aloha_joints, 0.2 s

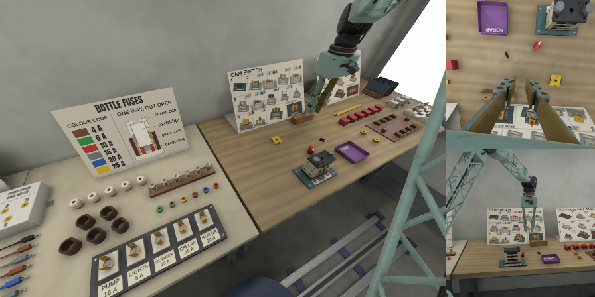R joints -4 34 88 0 60 144, 845 61 170, -2 0 -100, -65 76 1, 28. Torso joints 22. Base. Camera 55 238 602, 65 24 -72, 35 -94 0
[-0.075, 0.591, 1.527, -0.002, 1.044, 2.512, 0.16, 0.022, 0.000, 0.000, 0.000]

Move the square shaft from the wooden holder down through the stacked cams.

[-0.076, 0.658, 1.398, -0.005, 1.083, 2.489, 0.16, 0.022, 0.000, 0.000, 0.000]
